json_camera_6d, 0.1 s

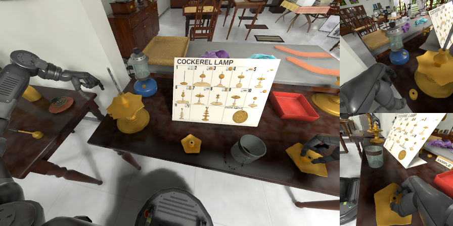R 544 172 441, -36 79 49, -61 -60 51, 8, tips 15 30 124, 15 63 126, 6 44 69, -10 40 62, -21 40 56. L -369 -102 558, 38 73 57, -52 68 -52, 43, tips 15 -7 124, 15 -87 125, 6 -43 74, -10 -41 66, -22 -39 60. Base. Camera 498, -4 -62 -78
{"right": {"position": [0.544, 0.172, 0.441], "rotation": [-0.702, 0.119, -0.702, -0.615, -0.599, 0.513], "gripper": 0.008, "thumb": [0.015, 0.030, 0.124], "index": [0.015, 0.063, 0.126], "middle": [0.006, 0.044, 0.069], "ring": [-0.010, 0.040, 0.062], "little": [-0.021, 0.040, 0.056]}, "left": {"position": [-0.369, -0.102, 0.558], "rotation": [0.761, 0.101, -0.641, -0.524, 0.677, -0.516], "gripper": 0.043, "thumb": [0.015, -0.007, 0.124], "index": [0.015, -0.087, 0.125], "middle": [0.006, -0.043, 0.074], "ring": [-0.010, -0.041, 0.066], "little": [-0.022, -0.039, 0.060]}, "base": [0.000, 0.000, 0.000]}

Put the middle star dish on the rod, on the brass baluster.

{"right": {"position": [0.536, 0.154, 0.428], "rotation": [-0.715, 0.110, -0.690, -0.594, -0.616, 0.517], "gripper": 0.000, "thumb": [0.017, 0.050, 0.118], "index": [0.019, 0.043, 0.118], "middle": [0.006, 0.044, 0.066], "ring": [-0.010, 0.040, 0.059], "little": [-0.021, 0.039, 0.054]}, "left": {"position": [-0.369, -0.102, 0.558], "rotation": [0.761, 0.100, -0.642, -0.524, 0.678, -0.516], "gripper": 0.043, "thumb": [0.015, -0.007, 0.124], "index": [0.016, -0.086, 0.125], "middle": [0.006, -0.043, 0.074], "ring": [-0.010, -0.041, 0.067], "little": [-0.021, -0.039, 0.060]}, "base": [0.000, 0.000, 0.000]}
